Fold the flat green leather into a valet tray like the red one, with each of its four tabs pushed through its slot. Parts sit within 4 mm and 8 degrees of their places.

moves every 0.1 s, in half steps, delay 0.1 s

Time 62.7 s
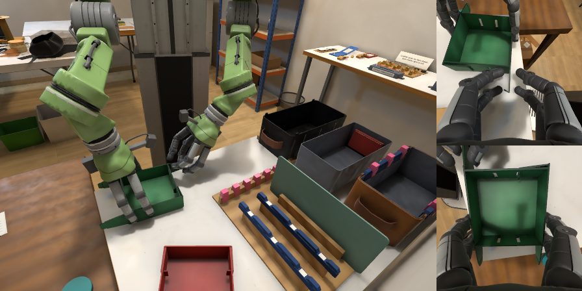C537 R458605340519598508541500409116t518432648i518564649m482564649r482432647e427531408 L479605366442577473455498589021t518520647i518482646m482478646r482520646e520530456

hold
Lm500501500
hold
hold
hold
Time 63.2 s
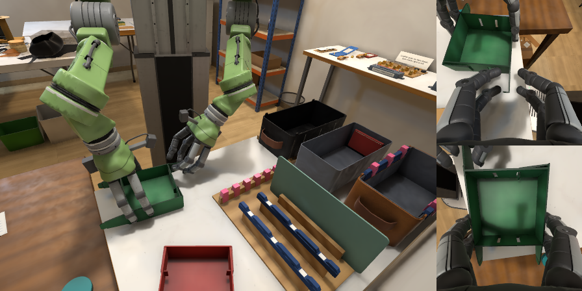C537 R458605340519598508541500409116t518432648i518564649m482564649r482432647e427531408 L479605366442577473455498589027t518522647i518478647m482478647r482522647e520530456

hold
hold
L503496493497504502500
L506494484493508505500
L510492476495506503500
L511494470
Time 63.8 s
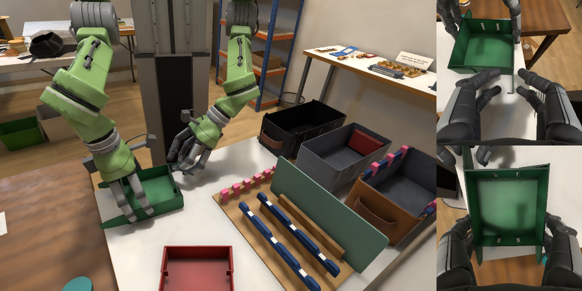C537 R458605340519598508541500409116t518432648i518564649m482564649r482432647e427531408 L480604364439575473459500591027t518522647i518478647m482478647r482522647e520531454

L507496468
L504498471
L499498474
L496498476
L492498479r500498500
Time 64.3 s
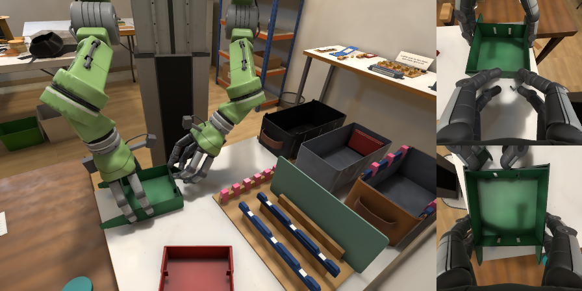C537 R458605340519598508541500409116t518432648i518564649m482564649r482432647e427531408 L481603356439574473459500591027t518522647i518479646m482478647r482523647e520531447

L489500481
L489500488r500498500
L490498492r500498499
L491498494498500501500
L492498496
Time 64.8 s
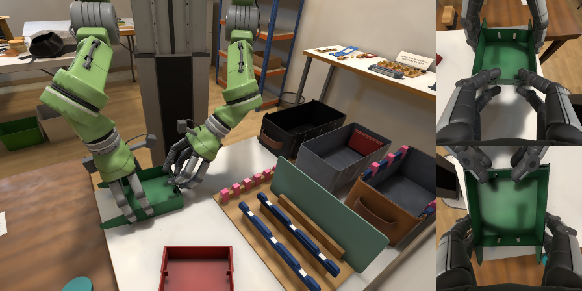C537 R458605340519598508541500409116t518432648i518564649m482564649r482432647e427531408 L479603352439575473459500591027t518522647i518478647m482478647r482522646e520532442

hold
R501506504500500500500
L503498500r500498501
L511498505500500500500
L513496508502500496500r500499501
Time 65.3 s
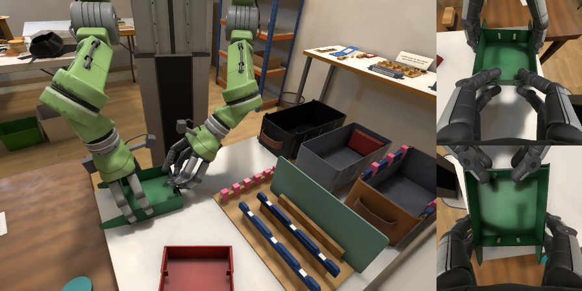C537 R458606340519598508541500409116t518432648i518564649m482564649r482432647e427531408 L479603352439574473459500591027t518522647i518478647m482478647r482521646e520532442

L512492506504500492500r500501500
L506494505503500493500
hold
hold
L500498500
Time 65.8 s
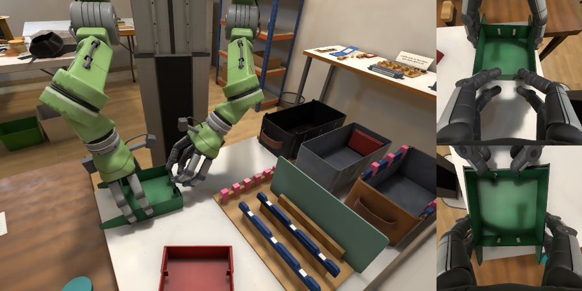C537 R458606340519598508541500409116t518432648i518564649m482564649r482432647e427531408 L481602353442577474459500591027t518522647i518478647m482478647r482522647e520531443

Rt500519504i500473503m500467503r500522504 L500498500502500499500t500503500i500497500m500498500r500503500
Rt500506502i500491502m500489503r500507502 L503496500503500493500t500508500i500491500m500492500r500508500
Rt500499500i500501500m500501500r500499500 L506492501503500491500t500513500i500486500m500487500r500514500
Rt500499500i500501500m500501500 L508488501505500487500t500516500i500483500m500483500r500517500
R499502506t500499500i500501500m500501500r500499500 L509486503507500483500t500517500i500482500m500482500r500518500
R499494506t500499501i500501501m500501501r500498501 L509484503509500482500t500518500i500482500m500481500r500518500
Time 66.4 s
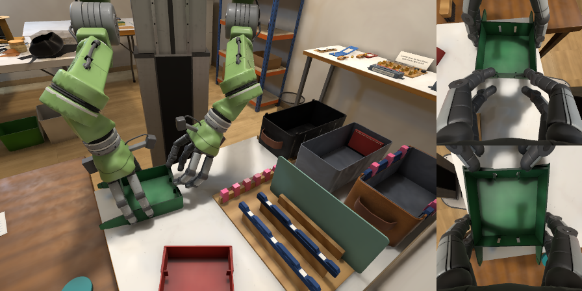C537 R458606340519598508541500409121t518429647i518566648m482566648r482430647e427531408 L482601353447582477459500591053t518535647i518466647m482466647r482534647e519530442

R499482506t500495499i500506499m500505499r500495499 L511484505510500479500t500518500i500482500m500481500r500518500
R498470501t500492496i500511496m500511495r500493497 L509486503510500479500t500517500i500482500m500482500r500518500
R493464497i500509496m500509496 L509486503507500483500t500517500i500482500m500482500r500519500
R488468496t500497498i500506497 L508488501507500485500t500517499i500483499m500483499r500517499
R488472496i500503498 L506492501506500488500t500510500
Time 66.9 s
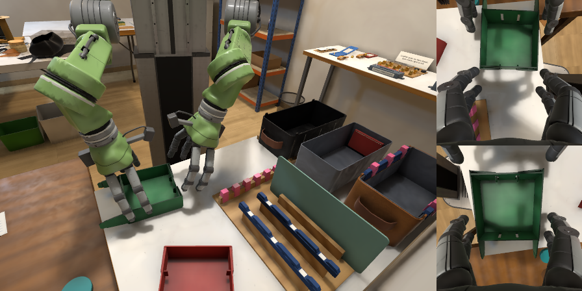C537 R457600340519598508541500409126t518422644i518576646m482576645r482423645e427530410 L486597353463592483459500591110t518563647i518437647m482437647r482563647e519527439

R492484499m500502499 L503494500503500493500
R497494500 Lt500501500m500499500
hold
hold
hold
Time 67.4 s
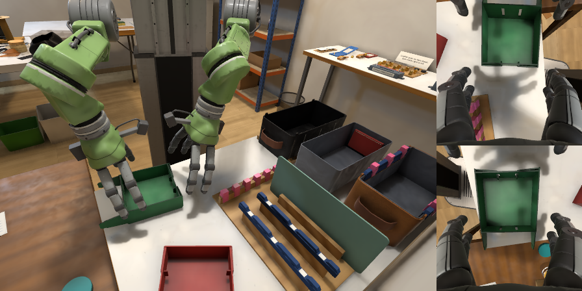C537 R455597339519598508541500409126t518421644i518578644m482579644r482421644e427529409 L487596353468594486459500591126t518574647i518426646m482426646r482574646e518526438

hold
L500500503
hold
L500500503
L500500503
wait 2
R482498495t500508503i500496503m500494503r500504503 L494500499
R465496488t500513503i500490503m500488503r500510503 L488500496
R453496482t500512502i500488502m500488502r500512502 L481498494
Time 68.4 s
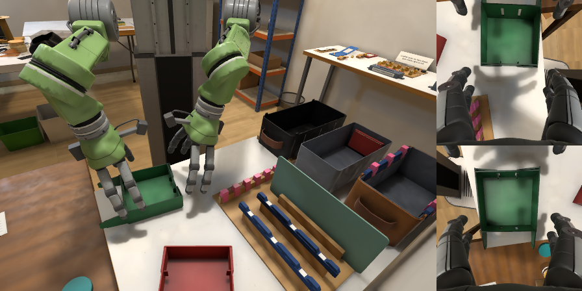C537 R454597339519598508541500409126t518423645i518578644m482578644r482422644e427529409 L486597353468594486459500591126t518574647i518426646m482426646r482574646e518526438

R448496478500498500500t500506500i500489501m500490501r500511501 L480498492
R460496474499490496500t500501500i500489500m500489500r500511500 L480500492
R478498472497484492500t500502500i500489500m500489500r500512500 L480500492
R497500471496476488500t500507500i500489500m500489500r500511500 L478498493500502500500
R508500470495472486500t500509500i500489500m500489500r500512500 L479498495
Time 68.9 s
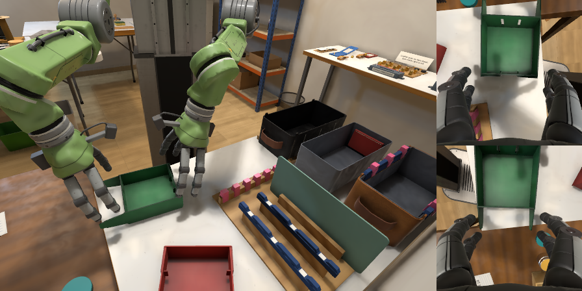C537 R444596332522597509547498412109t518435647i518559647m482559647r482441647e425528403 L481597351469594486459500591126t518574647i518426646m482426646r482574646e517526434

R513502469494470485500t500509500i500489500m500489500r500512500 L481498494
R513502469496468483500t500508500i500489500m500489500r500512500 L481500494
R513502469496470483500t500508500i500489500m500488500r500512500 L481500494
R513500469494470485500t500509500i500488500m500488500r500512500 L481500494
R512500472495474486500t500509500i500488500m500488500r500512500 L482506495
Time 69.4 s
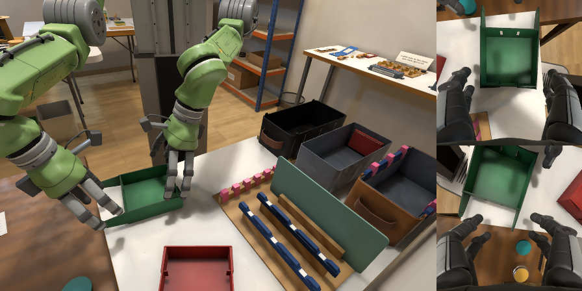C537 R447597323533593514569486429078t518449647i518543647m482542647r482459647e424527391 L475597349468594486459500591126t518574647i518426646m482426646r482574646e515526431

R510500479498480490500t500510500i500488500m500488500r500512500 L487510495
R505500489498488494500t500509500i500488500m500488500r500512500 L492516499
Rt500511500i500487500m500487500r500512500 L493518500
Rt500512500i500487500m500487500r500512500 L493518500
Rt500513500i500487500m500487500r500513500 L492518499
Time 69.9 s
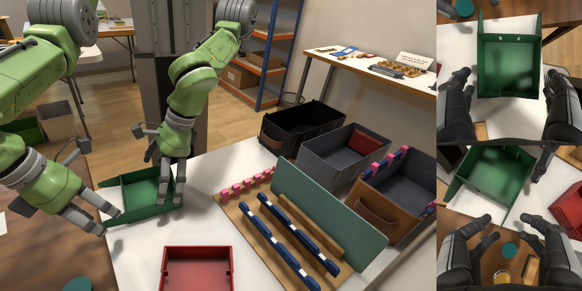C537 R449597318539591518578479441045t518464647i518525647m482524647r482476647e424525383 L471600347468594487459499591126t518574647i518426646m482426646r482574646e514526428

Rt500513500i500494500m500494500r500506500 L494518499
Rt500513500i500494500m500494500r500506500 L494518499
Rt500513500 L497514500
R501498502t500506498i500488496m500488496r500512496 L498510501
Rt500502499i500498499m500499499r500501499 L500506503
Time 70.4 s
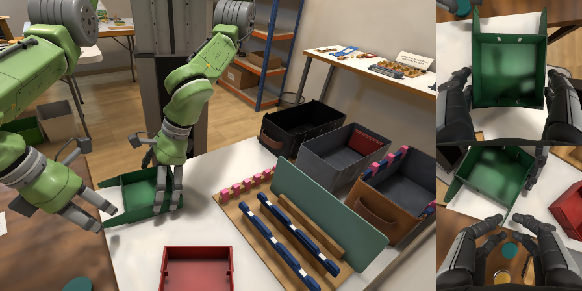C537 R449597318538591518578479441012t518485647i518512647m482512647r482488647e424525383 L469605346468594486460500591126t518574647i518426646m482426646r482574646e513527426

Rt500502500r500499500
hold
Ri500502501
Lm500501501
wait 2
L503498500
hold
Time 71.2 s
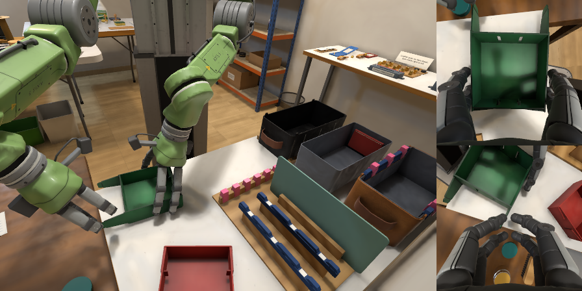C537 R449597318538591518578479441005t518489647i518511647m482511646r482490646e424525383 L469606346468594486460500591126t518574646i518426646m482425646r482574646e513527426

hold
Lm500502500
hold
Lt500495500i500506500m500501500r500499500
Lm500499500
Lt500495500i500505500
Lt500496500i500503500
hold
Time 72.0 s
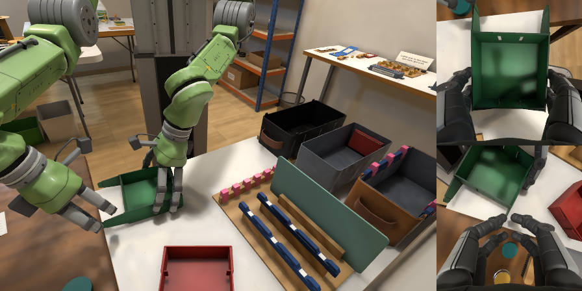C537 R449597318538591518578479441005t518489647i518511647m482511646r482490646e424525383 L469606346468594486460500591119t518568646i518432646m482425646r482573646e513527426

Lt500496502i500510502m500509503r500490503
Lt500484504i500528504m500528507r500472506
Lt500472504i500545502m500545506r500455505
Lt500468503i500549500m500545504r500454503
Lm500542503
Li500548499m500540504
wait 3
R501512502
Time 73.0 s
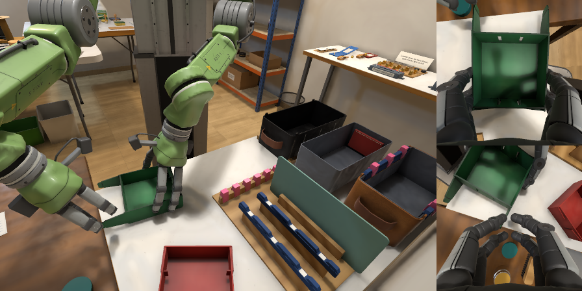C537 R449597318538591518578479441005t518489647i518511647m482511646r482490646e424525383 L469606346468594486460500591115t518566648i518435647m482434648r482567647e513527426

R502526503500498500500
R502530503
R502528503
R501524502497500500500
R501518502498502501500
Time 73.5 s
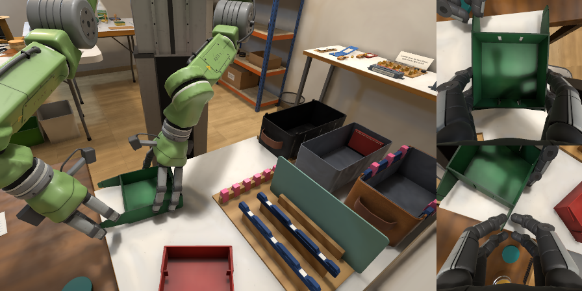C537 R449604318538591518578479441005t518489647i518511647m482511646r482490646e424525381 L469606346468594486460500591115t518566648i518435647m482434648r482567647e513527426

R502508503504510502500 Lt500470503m500539504r500457503
R503502505508520504500
R501500504512530506500
R499498506515534507500
R499498506513534505500t500501500
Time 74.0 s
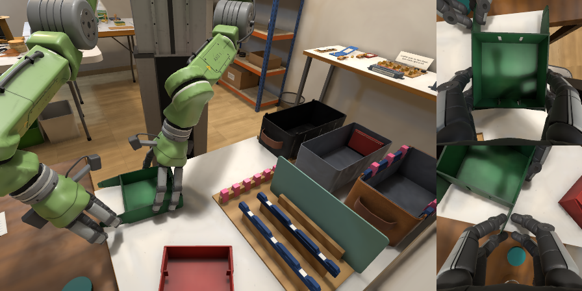C537 R449606319538591518570484430006t518489647i518511647m482511646r482490646e424526381 L469606346468594486459500591115t518566648i518435647m482434648r482567647e513527426

R499500506513532505500
R499500506513530505500r500499501
R502500506511526505500t500503499r500498501
R502498506508522504500
R505498507508520504500 Lm500538504
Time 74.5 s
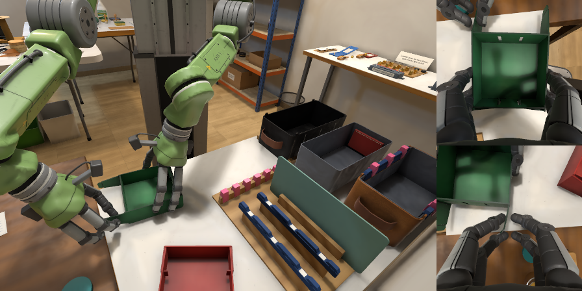C537 R448607320539591518547497412007t518488647i518511647m482511646r482491646e424525382 L470606346468594486459500591115t518566648i518435647m482434648r482567647e513527426

R506500505507518503500t500503498
R506500505506514501500t500504498r500498501
R506498505506508498500
R506496505505502494500r500497501
R506494505503494483500
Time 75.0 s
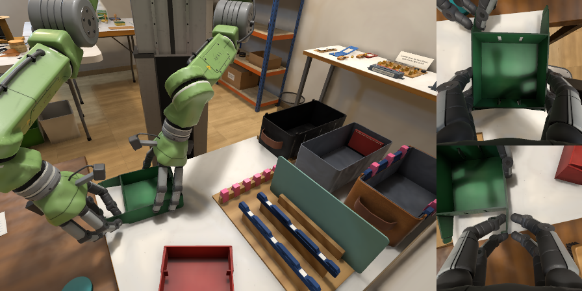C537 R449607321539590518534504406006t518489646i518511647m482511646r482490647e424525383 L470606346468594486459500591115t518566648i518435647m482434648r482567648e513527426

R505492507502488474500
R503492505504486471500
R502492503505486469500t501500500
R501494502503492481500t500498501
Rr500501499
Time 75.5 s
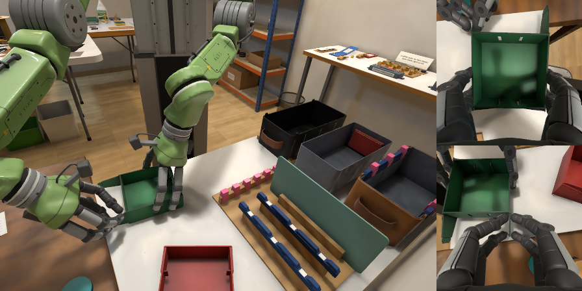C537 R451605322556578526543499410003t518492645i518511647m482511646r482487647e421522375 L470606346468594486459500591115t518566648i518435647m482434648r482567647e513527426

hold
Rr500502499
hold
Rr500502500 Lt500469502m500537504
Rr500503500
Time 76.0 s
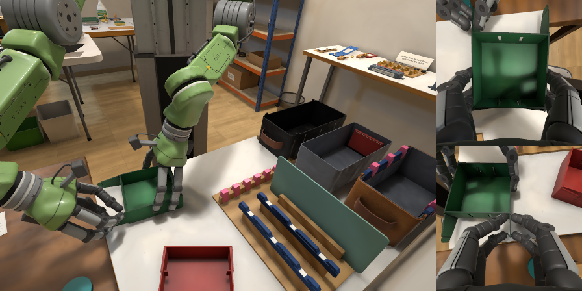C537 R451605322558577527544498410005t518490646i518511647m482511646r482488647e420522374 L469606346468594486459500591115t518566648i518435647m482434648r482567647e513527426

R503496500
Lt500470502m500536504r500458503
Rr500502499 Lt500471503i500547500m500535504r500459503
Rr500502499 Lt500472503m500534504r500460503
Li500546500m500533504r500461504
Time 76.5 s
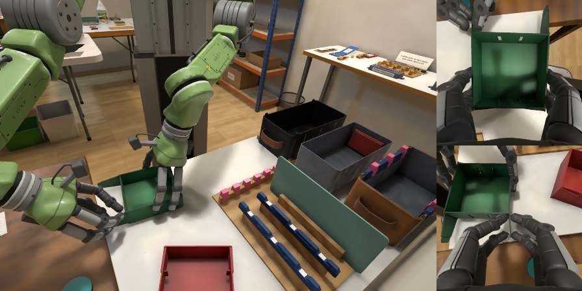C537 R451604322558577527544498410005t518490646i518511647m482511646r482489647e420521374 L469606346469594486459500591115t518566648i518435647m482434648r482567648e513527426

Rt500503500i500497500m500497500 Lt500473503i500545501m500532505r500462504
Rt500504500i500495500m500496500 Lr500463504
Rt500505500i500495500m500501500r500501500 Lt500474503i500544501m500531505
Rt500501500i500498499m500498499r500503499 Lt500473503i500545501
Rt500508495i500487493m500486493r500516493
Rt500515491i500478486m500476487r500525486 Li500546500
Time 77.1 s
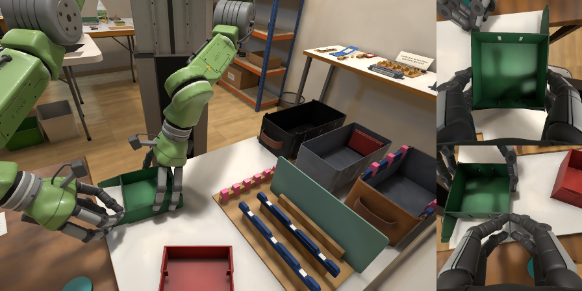C537 R451604322558577527544498410000t518493647i518507647m482511647r482489647e420521374 L469606346468594486459500591115t518566648i518435647m482433648r482567648e513527426

Rt500513492i500480488m500479489r500522488
Rt500510495i500484492m500484493r500516492
Rt500509496i500486493m500485493r500515493
Rt500512494i500482490m500482490r500519490
Rt500514492i500478488m500478488r500522487
Rt500517490i500475485m500475485r500526484
Rt500519489i500472482m500472483r500529482
Rt500521487i500469479m500469480r500531479
Rt500519488i500472481m500471482r500529481
Rt500512493i500481489m500480489r500521489
Rt500505497i500491495m500489495r500512495
Rt500501498i500496497m500493497r500507496
Rt500496499i500502499m500499499r500502498
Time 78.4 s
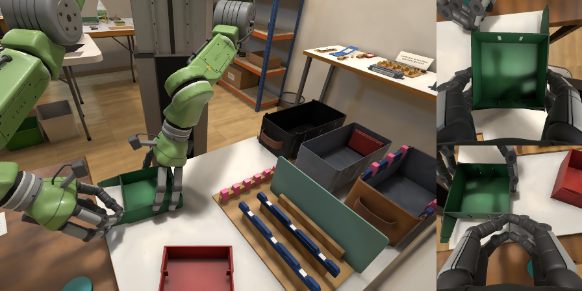C537 R451604322558577527544498410000t518494645i518505645m482507645r482493646e420521374 L469606346468594486460500591115t518566648i518435647m482433648r482567648e513527426

Rt500487501i500513502m500508501r500492500
Rt500483502i500519503m500514501r500486501
Rm500514501r500486501
Rt500494501i500509501m500509501r500491501
Ri500503500r500497500
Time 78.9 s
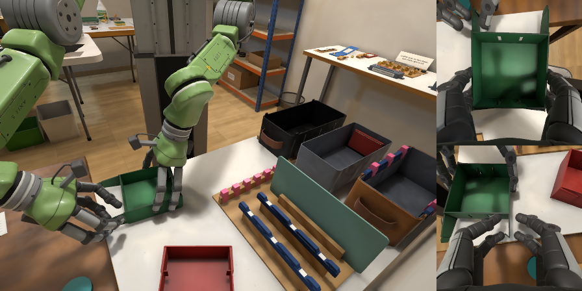C537 R451604322558577527544498410028t518477646i518521647m482518646r482481646e420521374 L469606346468594486460500591115t518566648i518435647m482433648r482567648e513527426

Rm500501500
Rt500501500i500499500
hold
hold
Rt500501500
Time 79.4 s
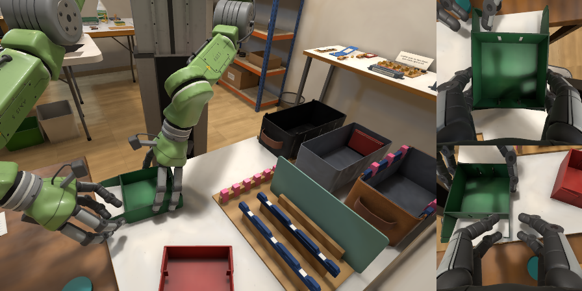C537 R451604322558577527544498410031t518477647i518523647m482522647r482478646e420521374 L469606346468594486460500591115t518566648i518435647m482433648r482567648e513527426

Rt500501500i500499499
hold
Ri500499500
Lt500472503m500530505r500464504
hold
R501498504
R498496511502504496500
R495492521505506494500
R491492528505504497500
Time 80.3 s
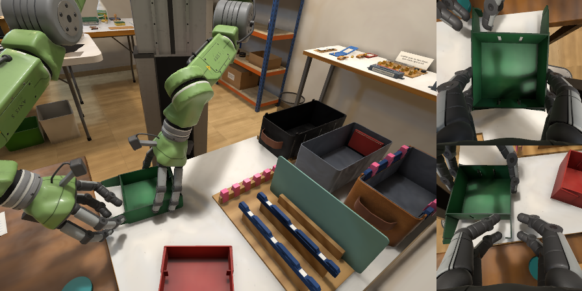C537 R451604323560575527542499409028t518478647i518522647m482522647r482478646e420522375 L469606346468594486460500591115t518566648i518435647m482433648r482567648e513527426

R493492532
R494494533
R497498534e501514533
R502500530e503516532
R507498527m500498500
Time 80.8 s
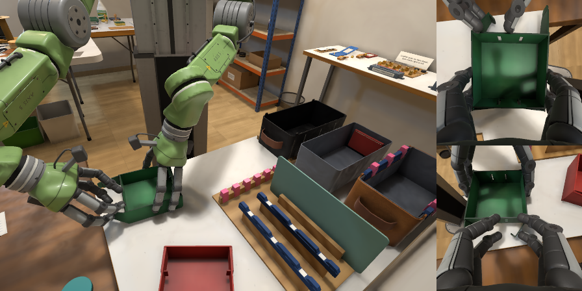C537 R449603331561575527541500409028t518478647i518522647m482524647r482478646e419525384 L469606346468594486460500591115t518566648i518435647m482433648r482567648e513527426

R510498522
R511500519m500497499
R510500515
R510498510
R510498508
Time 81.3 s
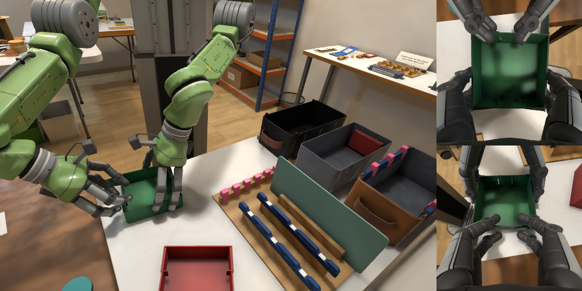C537 R451603336561574527541500409028t518478647i518522647m482522646r482478646e420527390 L469606346468594486460500591115t518566648i518435647m482433648r482567648e513528426

R511500509m500499500
hold
R503500505 Li500548500m500529505
R497500502m500499501
R489498498
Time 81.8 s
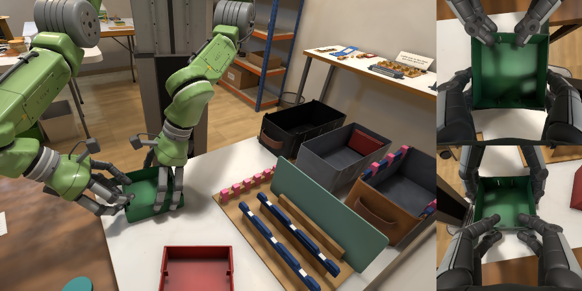C537 R452603336561575527541500409028t518478647i518522647m482522646r482478646e421527391 L470606346468594486459500591115t518566648i518435647m482433648r482567648e513528426

R486496498499500506500
R489494498497500509500m500501500
R494494499496500508500
hold
R502498503500500500500
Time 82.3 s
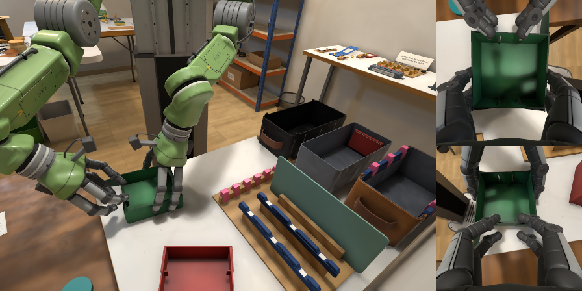C537 R449602335557578525541500409028t518478647i518522647m482522647r482478646e421527392 L469606346468594486459500591115t518566648i518435647m482433648r482567648e513528426

hold
R498498501500502500500t500503500i500496500m500496500r500503500
R491490504497510507500t500509500i500491500m500490500r500508500
R482482505496518512500t500502500i500497499m500497499r500502500
R474476511495528518500t500509497i500487495m500487495r500512496
R470474516498534521500t500503500i500497500m500497500r500502500
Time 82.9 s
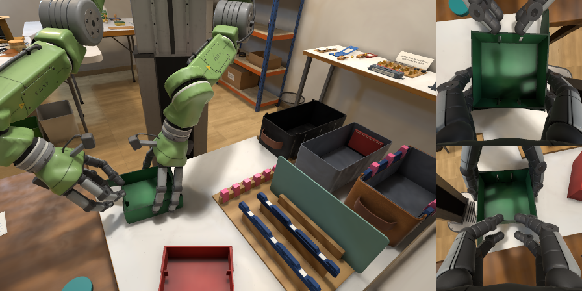C537 R447600336555581520534500406017t518484647i518516647m482516647r482483646e421527397 L469606346468594486459500591115t518566648i518435647m482433648r482567648e513528426

R469480526505532521500t500503501i500498501m500498501r500503501
R471488535512530521500t500502501i500500502m500500502r500501502
R474496543518528519500t500501500i500500501m500500501r500501500
R478502545522524514500t500511495i500485493m500485493r500515493
R481504540520518511500t500501500i500499500m500499500r500502500
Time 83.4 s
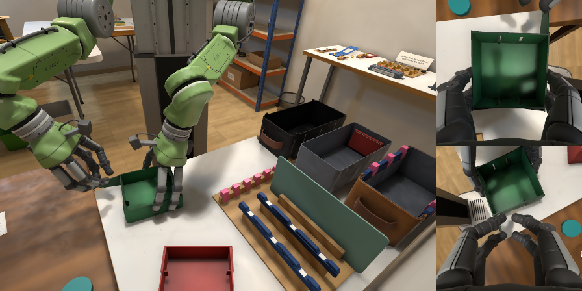C537 R438596343543590511504511401008t518488646i518512647m482512646r482488646e422526411 L469606346468594486459500591115t518566648i518435647m482433648r482567648e513528426

R487502531514512510500t500506498i500491496m500491496r500509497
R494500519508506504500i500493497m500493497
R499500506503502500500t500497502i500504502m500504502r500497502
R501500502
Rt500497501m500504502
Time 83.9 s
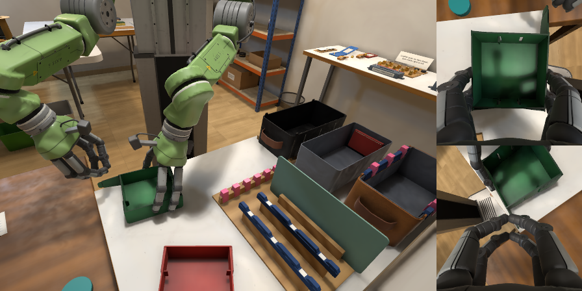C537 R435597350539591517493522403000t518492645i518506644m482507645r482493645e423525414 L469606346468594486459500591115t518566648i518435647m482433648r482567648e513528426

hold
hold
R501512502
R501526502
R502532503 Lm500528505
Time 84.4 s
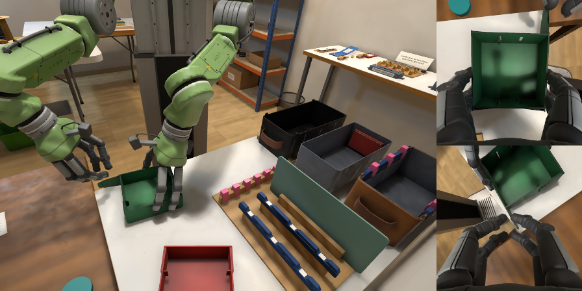C537 R435599350539591517493522403005t518489646i518510646m482510647r482490647e423525413 L469606346468594486459500591115t518566648i518435647m482433648r482567648e513528426

R501530504
R500524503
R501518502498500501500
R503510500494490499500
R504502499491478497500
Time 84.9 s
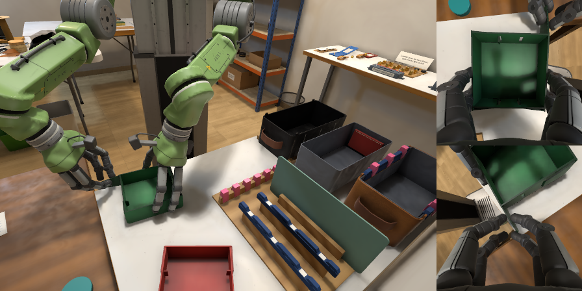C537 R435606350539591517494521402005t518489646i518510646m482510647r482490647e422528412 L469606346468594486459500591115t518566648i518435647m482433648r482567648e513528426

R504498499487472495500
R502500499485468493500
R502500499485466493500
R502500499487468495500
R502500499488470496500i500498499
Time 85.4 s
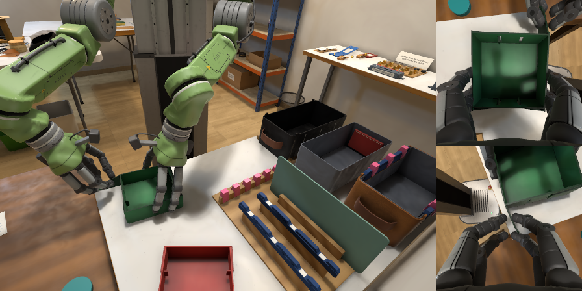C537 R436606349539591517523508403007t518489646i518512647m482510647r482490647e422529412 L469606346468594486460500592115t518566648i518435647m482433648r482567648e513528426

R503500500489474495500
R506500501489478495500i500497499
R506500501491480497500i500496499
R507500503493482497500
R507498503495486496500i500496499
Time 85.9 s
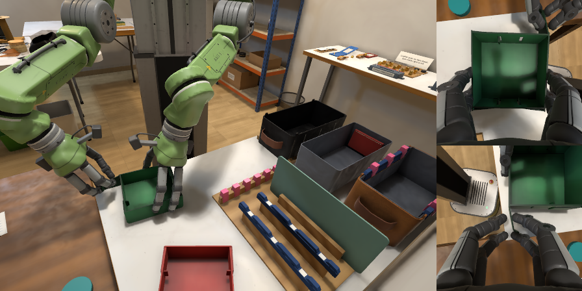C537 R436607348538591517544498410007t518489646i518512647m482510646r482490647e423530412 L470606346468594487460500592115t518566648i518435647m482433648r482567648e513528426

R507498503498492494500i500496499
R508496501501498492500
R508494501510506486500m500502500
R505494504516512481500i500497499 Li500549500m500527504
R504494502518514477500i500499500m500501501
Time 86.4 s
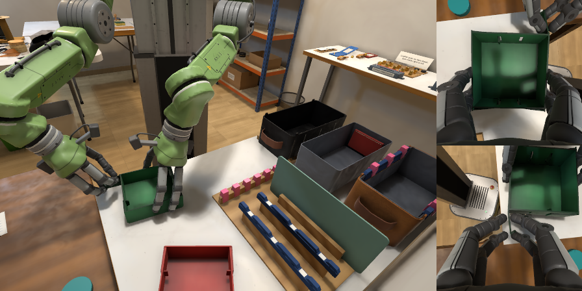C537 R438606348546586521545497411004t518489646i518509646m482511646r482490647e422529409 L470606346468594487460500592115t518566648i518435647m482433648r482567648e513528426

R504492502520512476500i500501500
R501494502514506485500
R500498503504502495500i500502500 Lm499526505r499466504
hold
R502498503m500499499 Lt501473503i499548500m499525504
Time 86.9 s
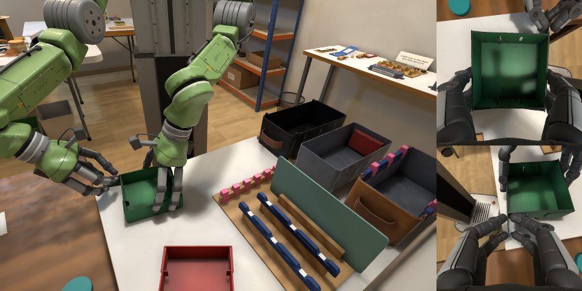C537 R439605349559576526539502408005t518489646i518510646m482512647r482490647e419528402 L470606346468594487460500592115t518566648i518435647m482433648r482567648e513528426

hold
Rt500503500i500497500m500498499r500504500
Rt500504500i500496500m500499500r500505500
Rt500504501r500501500 Lt500473503i499547500r499467504
Rt500504500i500496500
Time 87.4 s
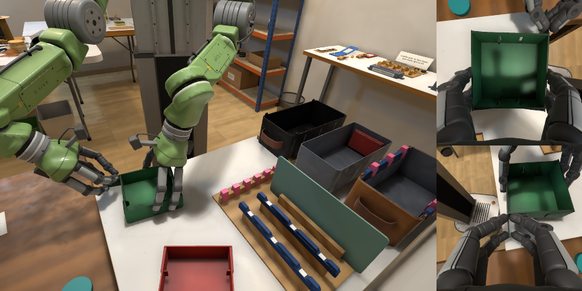C537 R439604349559577526539501408000t518492646i518508646m482512647r482492647e419528402 L470606346468594487460500592115t519566648i518435647m482433648r482567648e513528426

Rt500504498i500494498m500491497r500508497
Rt500512493i500482490m500478490r500522489
Rt500521487i500470480m500467480r500534479 Lt500474503m500524505r500468504
Rt500523485i500467476m500465476r500535475
hold
Ri500468478m500466477
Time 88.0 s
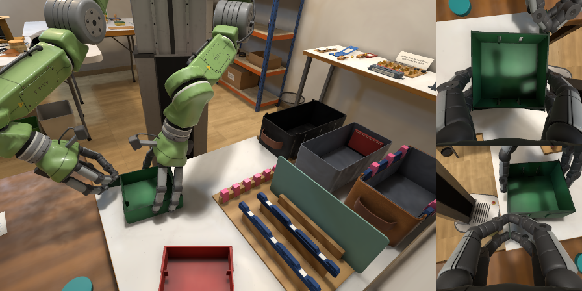C537 R439605349559577526539502408000t518496645i518505645m482508646r482495646e419528402 L469606346468594486459500591115t518566648i518435647m482433648r482567648e513528426

Lt500473503i500548500
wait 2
Rt500521487i500469479m500468478r500532477
Rt500510493i500482489m500480488r500519488
Rt500493500i500504499m500501498r500497498
Rt500484502i500516502m500513501r500484501
Rt500485502i500517502m500515501r500482501
Rm500513502r500484502
Rm500506501r500494501
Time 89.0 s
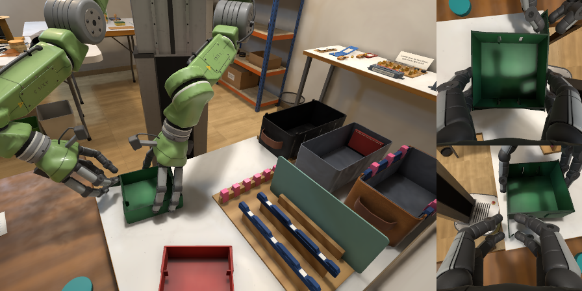C537 R439604349559577526539501408022t518480647i518518646m482520646r482481646e419528402 L469606346468594486459500591115t518566648i518435647m482433648r482567648e513528426

Rm500501500
Rr500501500
Ri500502501
hold
hold
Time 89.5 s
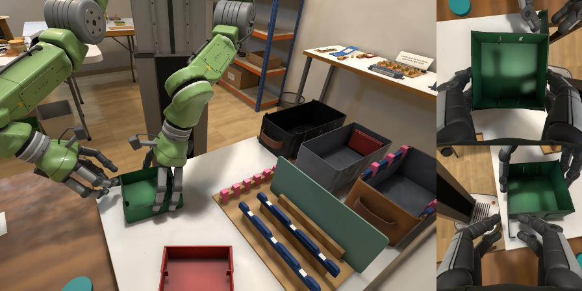C537 R439604349559577526539501408027t518478647i518521646m482522647r482477647e419528402 L469606346468594486459500591115t518566648i518435647m482433648r482567648e513528426

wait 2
Ri500502501
hold
R504498495500498497500i500503501
R508494487500496493500
R513492481498496494500i500502500
R516492477i500499500
